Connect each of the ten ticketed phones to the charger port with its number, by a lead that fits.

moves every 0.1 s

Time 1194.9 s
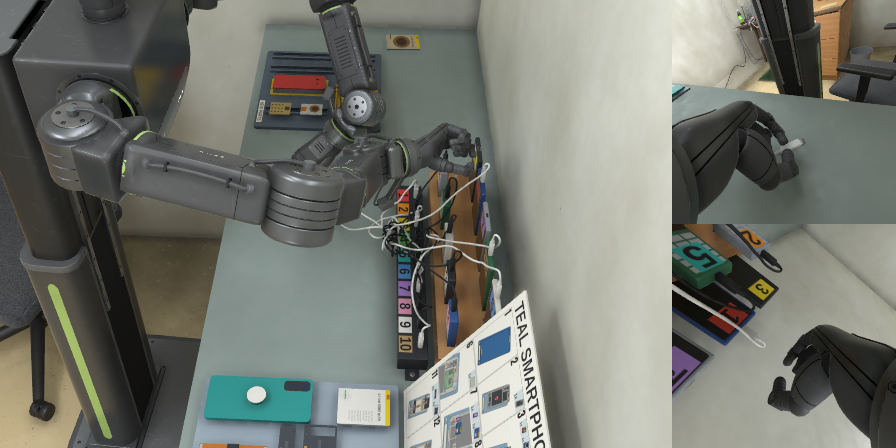C544 R562716510597514479522500598009t514524590i515555591m505536563r492534556l482533550e491670436 L484766560471591530572500570001t515471590i516452592m505463553r491464547l482465542e489678609

L487498508e489504513
L484497510e485506517
L480496513500499500500
L478495514
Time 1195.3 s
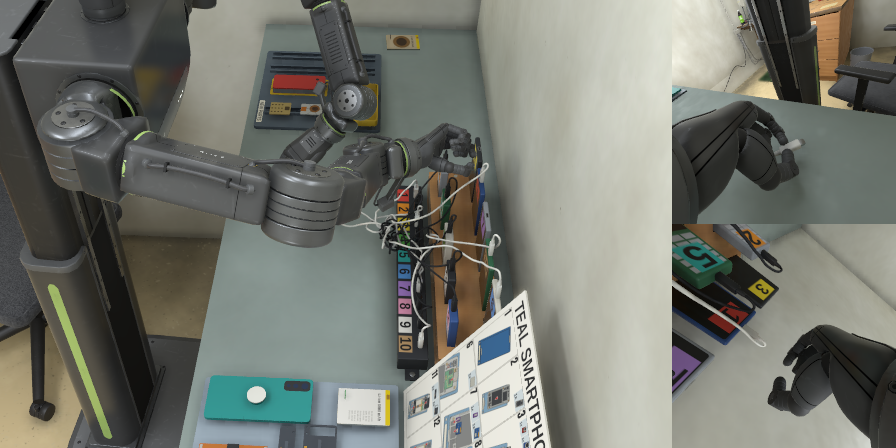C544 R562716510597514479522500598009t514524590i515555591m505536563r492534556l482533550e491670436 L479765564471591529571500571001t515471590i516452592m505463553r491464547l482465542e485679614

L478496514500499500500
L481496512
L487497508
L492498504
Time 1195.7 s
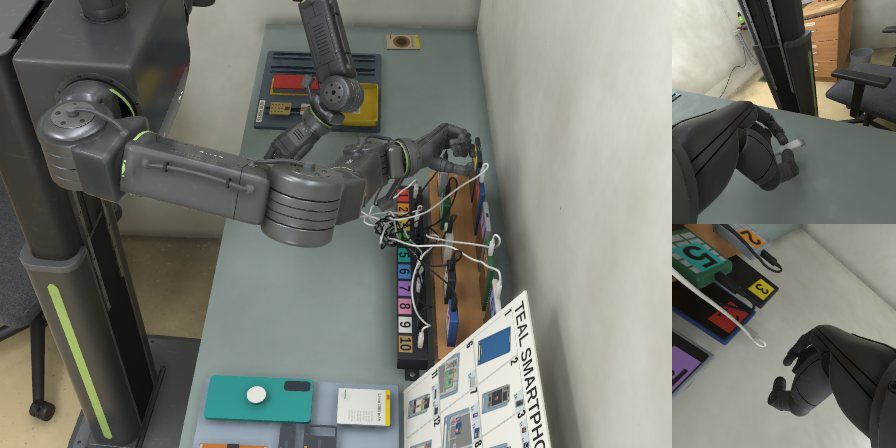C544 R562716510597514479522500598009t514524590i515555591m505536563r492534556l482533550e491670436 L473764567471591529570500571001t515471590i516452592m505463553r491464547l482465542e480678620

hold
hold
hold
hold
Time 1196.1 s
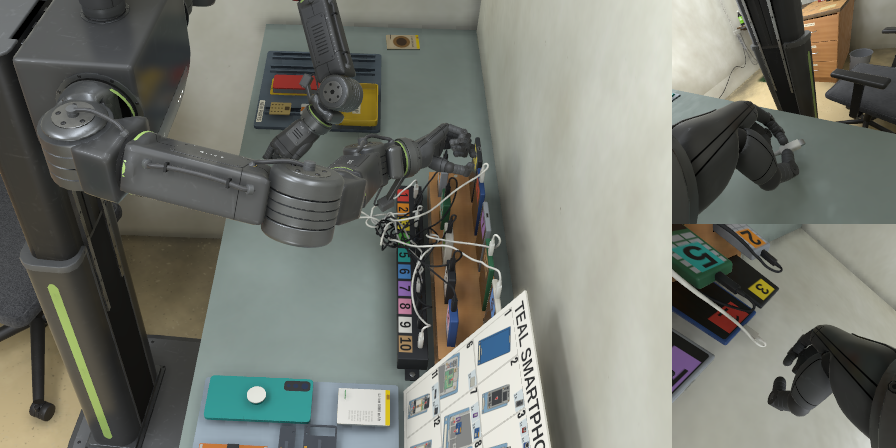C544 R562716510597514479522500598009t514524590i515555591m505536563r492534556l482533550e491670436 L473764568471591529570500571001t515471590i516452592m505463553r491464547l482465542e480678620

hold
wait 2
L499496499
L500493499500500499500
L502488498499499498500
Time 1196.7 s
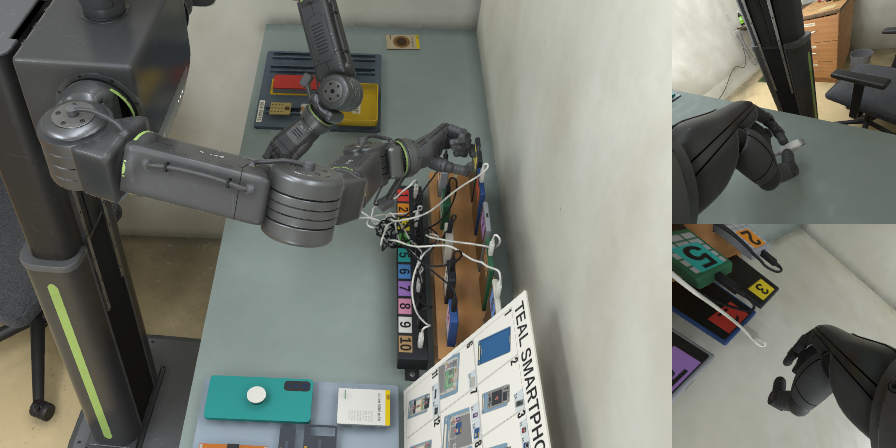C544 R562716510597514479522500598009t514524590i515555591m505536563r492534556l482533550e491670436 L473764567471591529570500571001t515471590i516452592m505463553r491464547l482465542e479678620

L504484498498498496500t502494497i500507496
L509481496497497494500
L513478495496496491500
L520477492494495487500i501506497
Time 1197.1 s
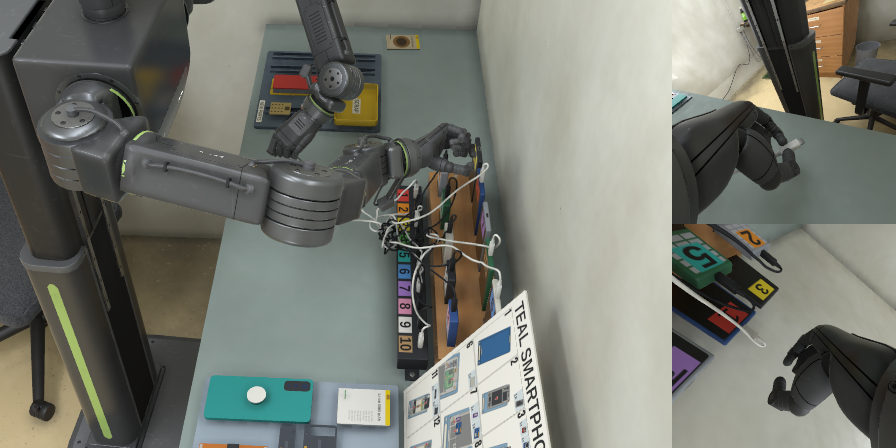C544 R562716510597514479522500598009t514524590i515555591m505536563r492534556l482533550e491670436 L475759567474593526569498573001t516472590i515452592m505463553r491464547l482465542e477675623

L526476490493494483500
L529475488492493480500e485484513
L531475488491492479500
L531474487491492479500
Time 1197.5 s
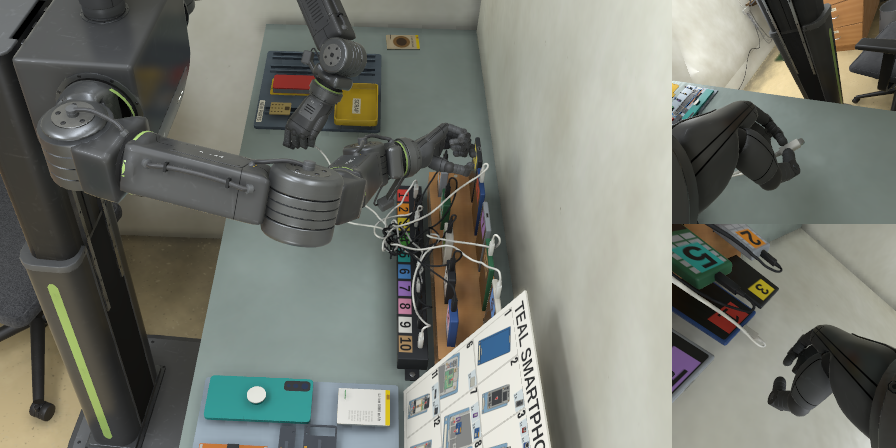C544 R562716510597514479522500598009t514524590i515555591m505536563r492534556l482533550e491671436 L484751563491598518563492577001t517472590i515452592m505463553r491464547l482465542e471670628

L531475487491492479500
L531475487491492479500
L531475488490492479500
L531475488490492479500t500493497i501507496
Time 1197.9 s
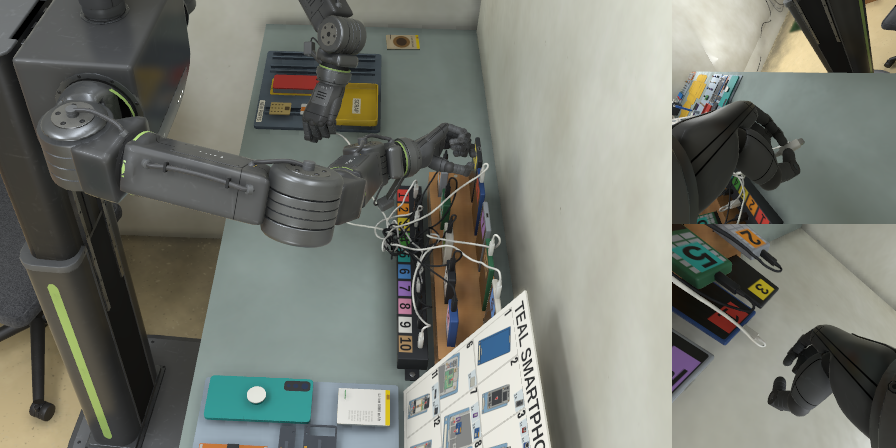C544 R562716510597514479522500598009t514524590i515555591m505536563r492534556l482533550e491671436 L496743559513599508552486584001t517472590i515452592m505463553r491464547l482465542e466668631

L531475487490492479500
L531475487491492479500t500492496i502508495
L531476487491492479500t501490496i502509495
L531476487491492479500t501489495i502510494
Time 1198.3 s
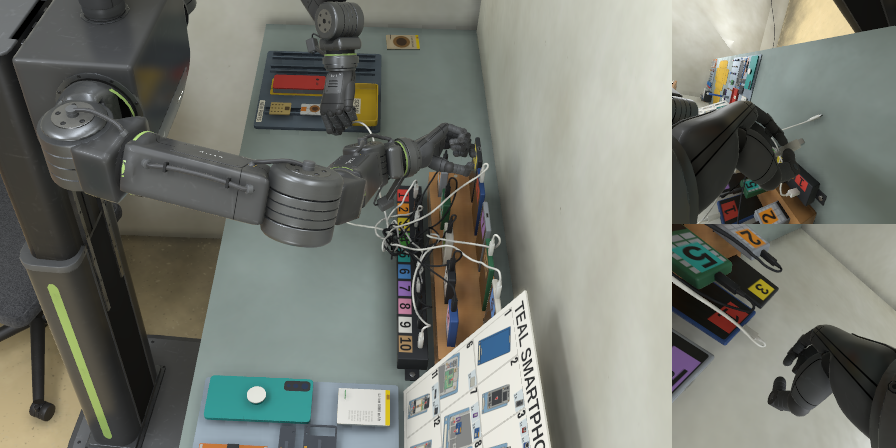C544 R562716510597514479522500598009t514524590i515555591m505536563r492534556l482533550e491671436 L509734555539592499539484591001t516472591i516453592m505463553r491464547l482465542e463667633

L531477486491493479500t501488494i502511493
L531476486490493479500t501487493i502513492e500497500
L531477487491492478500e502497499
L532477487491492478500i503512492
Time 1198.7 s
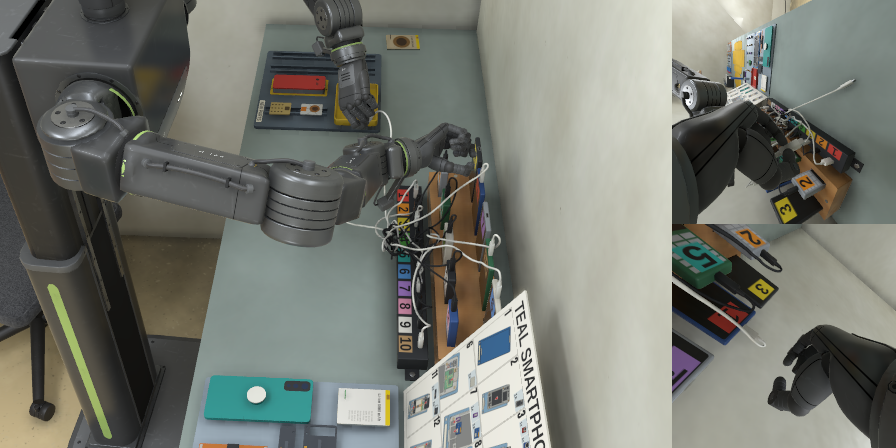C544 R562716510597514479522500598009t514524590i515555591m505536563r492534556l482533550e491670436 L520726550559580494528486595001t516471591i515453592m505463553r491464547l482465542e462666633

L532477486491492478500
L533477485490492479500
L534477485490492479500
L537479485490492479500
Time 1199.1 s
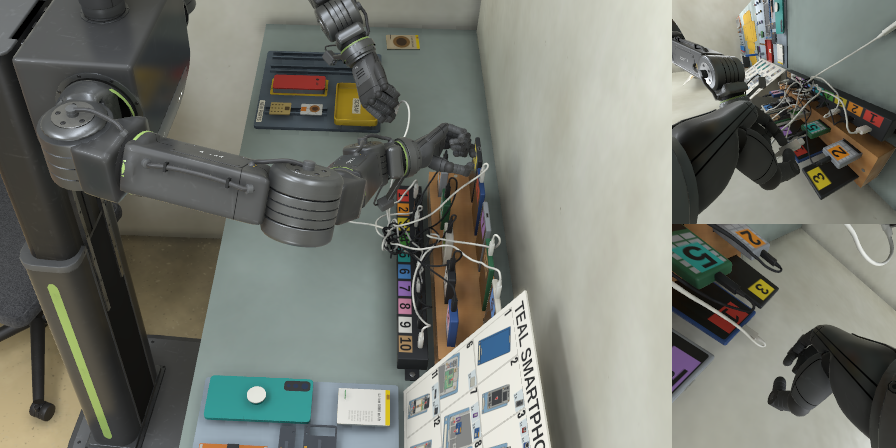C544 R562716510597514479522500598009t514524590i515555591m505536563r492534556l482533550e491670436 L532719546577563494516491598001t516471591i515453592m505463553r491464547l482465542e465668632

L542480486491492478500
L550484486491493480500
L557490487492494482500
L561501490495495487500
